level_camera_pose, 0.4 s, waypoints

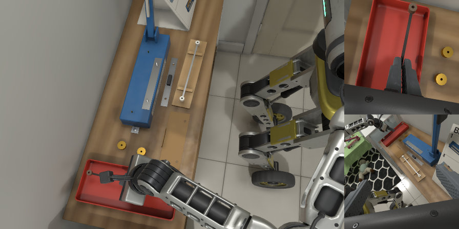R 139 441 786, -42 52 -75, -77 23 59, 110. L -176 779 136, -50 86 13, 23 -1 97, 4. Base. Camera 847, -6 92 38, 100 6 0
R535610446458552425423523559110 L456695284450586513523499597004 B500500500

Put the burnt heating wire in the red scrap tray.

L456698281450586512522499597006 B499500500
